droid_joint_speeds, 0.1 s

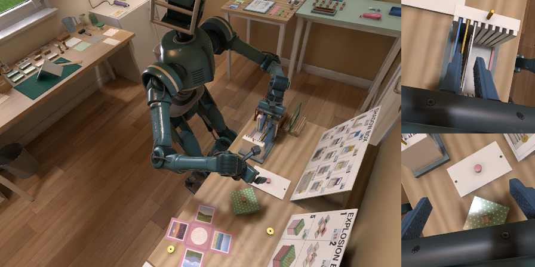R joints 52 47 -24 81 -92 101 -54, 529 -302 193, 14 56 -82, 97 -24 -1, 110. L joints 60 16 -57 93 -106 82 -25, 466 -53 135, 1 -54 -84, -100 -1 -1, 18. Torso joints 396. Base. Camera 729 -748 1011, -44 46 -77, 81 58 -12

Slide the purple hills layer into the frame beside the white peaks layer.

[0.00, 0.00, 0.00, 0.00, 0.00, 0.00, 0.00, 0.00, 0.00, 0.00, 0.00, 0.00, 0.00, 0.00, 0.00, 0.84, 0.000, 0.000, 0.000, 0.00]
